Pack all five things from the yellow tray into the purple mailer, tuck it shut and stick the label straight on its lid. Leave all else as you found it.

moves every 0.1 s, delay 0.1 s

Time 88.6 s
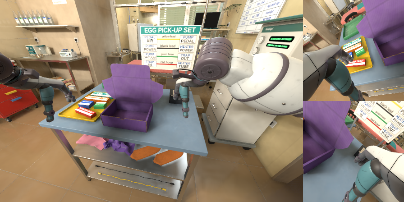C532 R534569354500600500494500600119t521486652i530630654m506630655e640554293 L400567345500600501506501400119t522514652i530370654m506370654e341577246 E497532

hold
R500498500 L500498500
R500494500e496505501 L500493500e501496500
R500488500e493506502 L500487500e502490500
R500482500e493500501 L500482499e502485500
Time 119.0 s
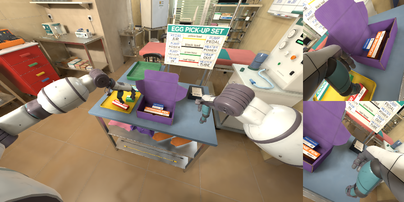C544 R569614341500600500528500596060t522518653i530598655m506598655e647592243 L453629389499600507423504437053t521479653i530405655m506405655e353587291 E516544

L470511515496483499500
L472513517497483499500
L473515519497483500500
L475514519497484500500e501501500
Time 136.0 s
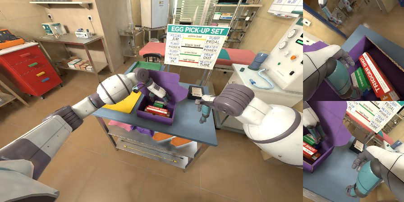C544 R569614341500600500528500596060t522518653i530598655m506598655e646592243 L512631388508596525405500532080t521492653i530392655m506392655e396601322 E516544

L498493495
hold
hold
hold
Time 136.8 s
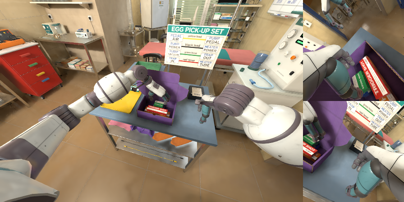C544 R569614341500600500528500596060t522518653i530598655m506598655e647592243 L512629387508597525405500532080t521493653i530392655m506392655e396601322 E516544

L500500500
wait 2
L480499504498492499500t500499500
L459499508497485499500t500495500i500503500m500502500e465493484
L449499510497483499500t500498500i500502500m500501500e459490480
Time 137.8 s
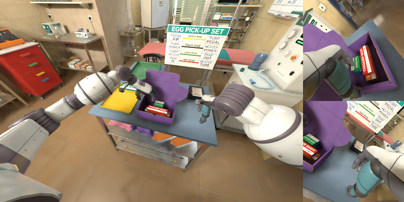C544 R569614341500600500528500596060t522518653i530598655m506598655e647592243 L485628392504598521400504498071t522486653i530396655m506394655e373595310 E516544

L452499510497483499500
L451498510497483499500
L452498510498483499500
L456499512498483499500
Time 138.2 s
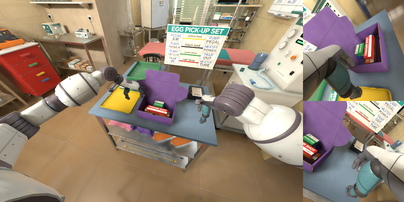C544 R569614341500600500528500596060t522518653i530598655m506598655e647592243 L463627396501599517404505472074t521489653i530395655m506395655e360589300 E516544

L461500516497483499500e483486488
L469502522497483499500
L476503528497482499500
L485506534498482499500
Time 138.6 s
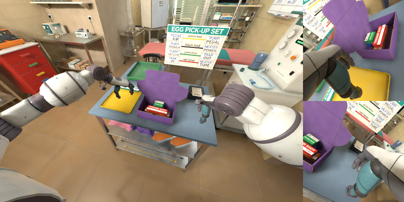C544 R569614341500600500528500596060t522518653i530598655m506598655e647592243 L447628404499599512415506448074t521489653i530395655m506395655e356586298 E516544

L492506540498483499500
L499507545498483500500
L504508549498483500500
L507509550498483500500
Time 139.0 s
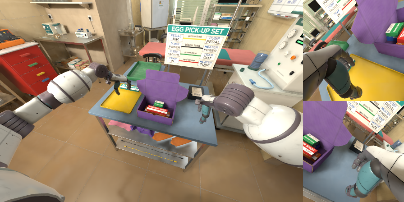C544 R569614341500600500528500596060t522518653i530598655m506598655e647592243 L444630421499600507431504427074t522489653i530395655m506395655e368591307 E516544

L507508550498483500500
L506508549499482500500
L506508549499482500500
L506508549499483500500e543497530
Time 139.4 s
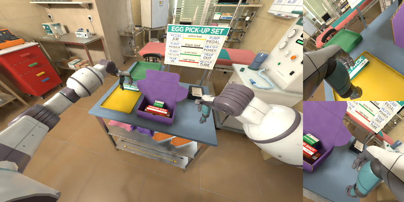C544 R569614341500600500528500596060t522518653i530598655m506598655e647592243 L446634443499600502453501412074t522489653i530395655m506395655e385594320 E516544

L507507547499484500500e542493529
L505504529500490500500
L503502510
hold
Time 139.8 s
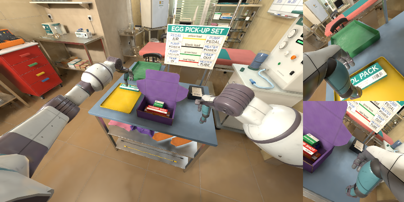C544 R569614341500600500528500596060t522518653i530598655m506598655e646592243 L448637457501600498470499405074t522489653i530395655m506395655e397591328 E516544

hold
L498512498t500498500i500502500m500502500
L497523497500499500500t500497500m500501500
L497526497t500493500i500505500m500502500
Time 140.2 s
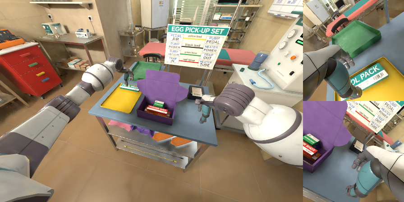C544 R569614341500600500528500596060t522518653i530598655m506598655e647592243 L447640458500600500470500405072t522488653i530395655m506395655e397593327 E516544

L498519499t500499500i500501500
L499514498
L500510497i500499500
L500508496
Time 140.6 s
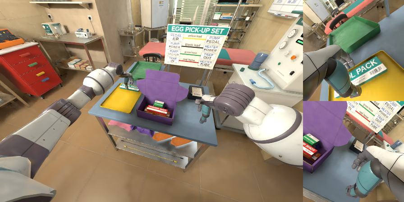C544 R569614341500600500528500596060t522518653i530598655m506598655e647592243 L446647456500600500471500404068t521486653i530397655m506397655e397596326 E516544

L499507496
L498506495
L498505495
hold
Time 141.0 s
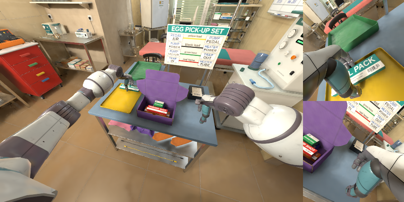C544 R569614341500600500528500596060t522518653i530598655m506598655e647592243 L446650455500600500471500404069t521487653i530397655m506397655e395598324 E516544

L500501499
hold
Li500501500
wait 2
Lt500496500m500504500
Lt500493500i500501500m500507500
Lt500490500i500500501m500510500
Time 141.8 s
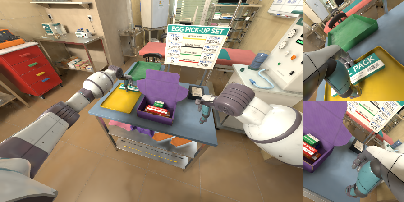C544 R569614341500600500528500596060t522518653i530598655m506598655e647592243 L446651454500600500471500404067t522485653i530397655m506398655e395598324 E516544

Lt500499500i500502500m500499500
Lt500493499i500508499m500501499
Lt501487498i500513498m500503498
Lt501482498i500514499m500507499
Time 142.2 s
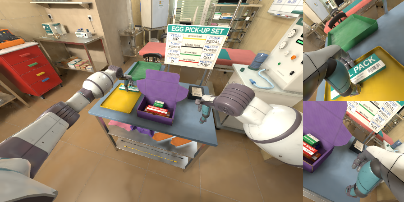C544 R569614341500600500528500596060t522518653i530598655m506598655e647592243 L446651454500600500471500404056t522479653i530402654m506402654e395598324 E516544

Li500511499
L500496500t501483498i500513499m500507500
L500489500t501482497m500507499
L499479495
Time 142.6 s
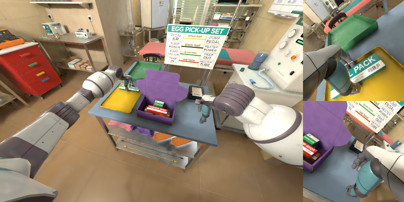C544 R569614341500600500528500596060t522518653i530598655m506598655e647592243 L446650454500600500471500404053t522477653i530404655m506404655e395597324 E516544

L499470486
L498470472
L497477458e462496477
L496484450e458496472
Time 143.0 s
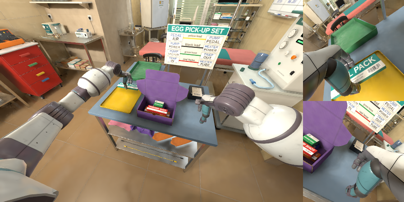C544 R569614341500600500528500596060t522518653i530598655m506598655e646592243 L445639445500600501471500404053t521477653i530404655m506404655e383595318 E516544

L496486448e460495471
L497487448e463493471
L497486447e464489472
L500486447e467487474
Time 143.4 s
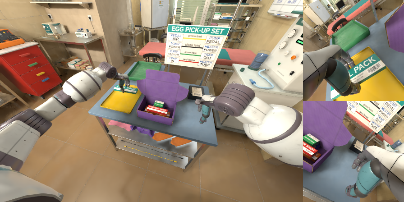C544 R569614341500600500528500596060t522518653i530598655m506598655e647592243 L444633423500600501471501404053t521477653i530404655m506404655e366592305 E516544

L505487448
L516489452
L528491458498501500500
L539494466
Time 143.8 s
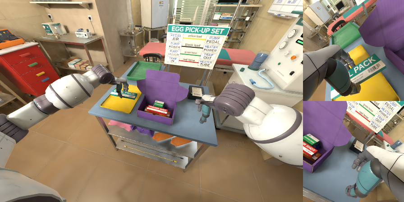C544 R569614341500600500528500596060t522518653i530598655m506598655e647592243 L448627402500600501471501404053t521477653i530404655m506404655e358589298 E516544

L547497474499501500500
L551499480
L552499482e530519519
L551498483
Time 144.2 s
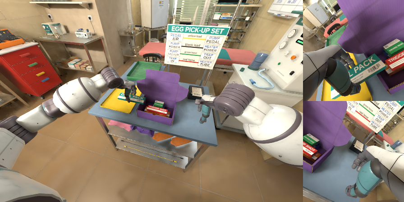C544 R569614341500600500528500596060t522518653i530598655m506598655e647592243 L468627391500600501470500405053t521477653i530404655m506404655e368597303 E516544

L551499482
L551500482499501500500
L552499483
L552498483500501500500e540515518
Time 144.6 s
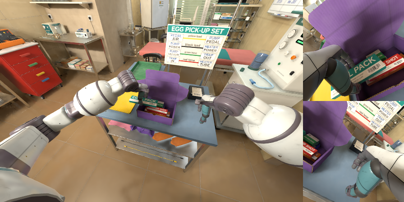C544 R569614341500600500528500596060t522518653i530598655m506598655e647592243 L490626383500600500469500405053t521477653i530404655m506404655e384606311 E516544

L551499482e540513516
L539498486e532510512
L519499493
hold
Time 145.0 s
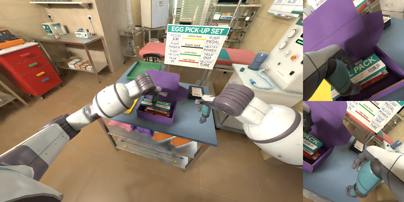C544 R569614341500600500528500596060t522518653i530598655m506598655e646592243 L508626377500600500469500405053t521477653i530404655m506404655e397610316 E516544

hold
hold
L500500500
hold
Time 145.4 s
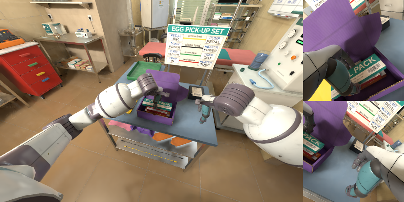C544 R569614341500600500528500596060t522518653i530598655m506598655e647592243 L509626377500600500469500405053t521477653i530404655m506404655e398610316 E516544

L501500500
hold
L500500500
hold
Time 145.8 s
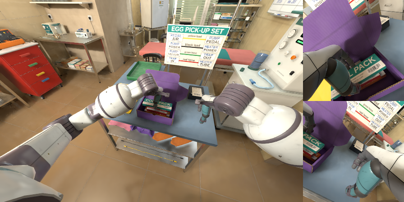C544 R569614341500600500528500596060t522518653i530598655m506598655e647592243 L509627377500600500469500405053t521477653i530404655m506404655e398610316 E516544

hold
L500514501500501500500
L500528501500503500500
L500526500
L500514500
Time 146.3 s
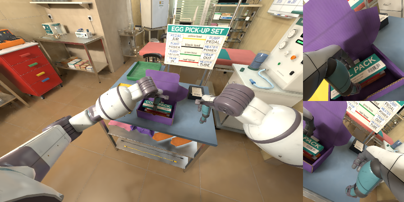C544 R569614341500600500528500596060t522518653i530598655m506598655e647592243 L509634377500600499466499406053t521477653i530404655m506404655e396613313 E516544

L500508500
L500508499
hold
L500501500
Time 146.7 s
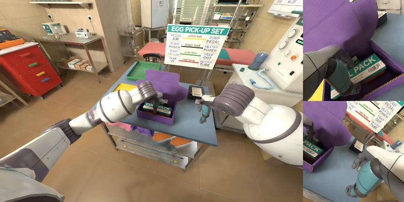C544 R569614341500600500528500596060t522518653i530598655m506598655e647592243 L509638377500600500466500406053t521477653i530404655m506404655e396614312 E516544

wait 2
Lt502486498i499509499m500505499
L500500500t501495500i500503500m500502500
Lt500501500i500499500m500499500
L500499500
L500498500i500499500m500499500
R500500502501500500500 L500497500t500501500i500499500m500499500
